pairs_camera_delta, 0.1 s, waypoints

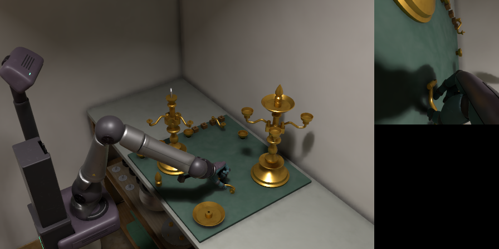R 152 241 1752, 57 70 44, 10 -59 80, 9, tips 15 30 124, 16 64 125, 6 44 74, -10 40 66, -21 39 59. Base. Camera 1258, -3 -81 -59

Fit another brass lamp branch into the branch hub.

position x=-1 y=+1 z=-1 rotation rx=-1.0 ry=+5.6 rz=-7.3 grip=-1 thumb thumb_x=+0 thumb_y=-1 thumb_z=+0 index index_x=-1 index_y=+1 index_z=+0 middle middle_x=+0 middle_y=+0 middle_z=+0 ring ring_x=+0 ring_y=+1 ring_z=-1 little little_x=-1 little_y=+1 little_z=-1 | base forward=+0 left=+0 turn_left=+0.0
